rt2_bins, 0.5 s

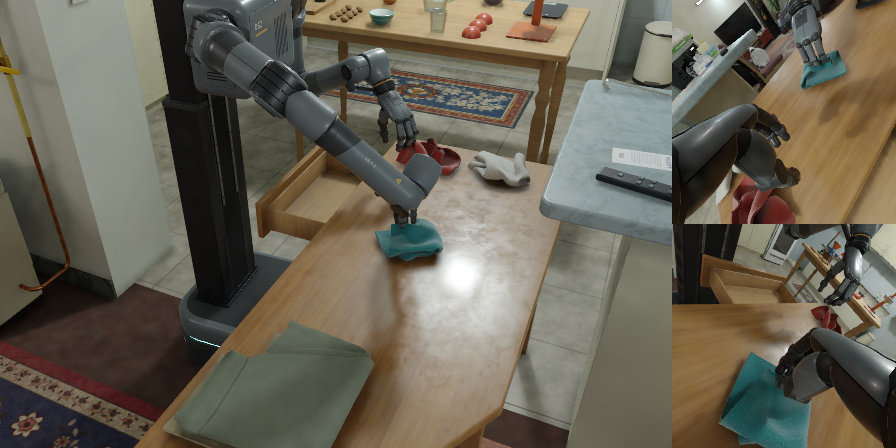R 546 -187 787, 0 0 -100, -43 90 0, 0, tips 17 42 121, 24 58 124, 6 59 125, -13 53 121. L 428 106 841, 1 -1 -100, -88 47 -1, 44, tips 17 -17 124, 26 -77 125, 6 -77 125, -15 -77 121. Base. Camera 885 -1415 1657, -32 76 -57, 93 38 -1

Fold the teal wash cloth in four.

0 128 128 130 128 128 127 255 129 129 128 128 127 128 128 127 128 128 128 128 128 128 128 128 128 128 138 128 128 128 128 128 128 128 128 128 128 128 128 128 128 128
